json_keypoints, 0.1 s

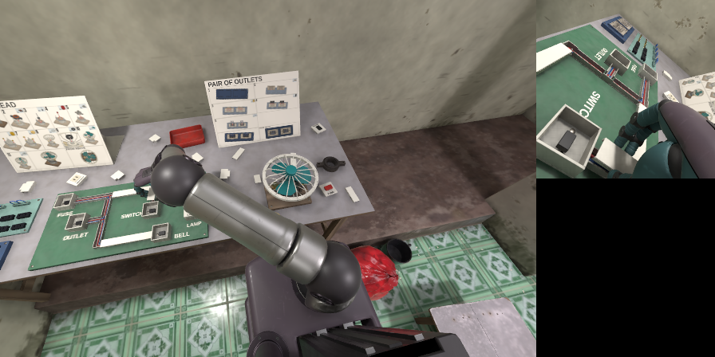R 509 518 875, 0 20 -98, 1 98 20, 22, tips 15 26 125, 24 64 125, 6 63 125, -10 43 56, -22 42 51. Base. Camera 12 143 1608, 54 -11 -84, -20 -98 0
{"arm": {"points": [509.7, 493.8, 992.2, 509.1, 497.5, 870.4, 509.4, 538.8, 879.0], "thumb": [15.2, 26.1, 124.8], "index": [24.0, 63.8, 125.1], "middle": [6.0, 62.9, 125.1], "ring": [-10.0, 43.1, 55.8], "little": [-21.9, 42.2, 50.9]}, "base": [0.0, 0.0, 0.000]}

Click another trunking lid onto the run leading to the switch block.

{"arm": {"points": [507.5, 492.5, 989.1, 507.8, 503.5, 868.9, 507.8, 529.6, 874.2], "thumb": [15.2, 40.1, 120.8], "index": [23.0, 58.3, 123.4], "middle": [6.0, 56.4, 122.5], "ring": [-10.4, 42.7, 55.8], "little": [-21.5, 42.0, 51.1]}, "base": [0.0, -0.1, 0.000]}
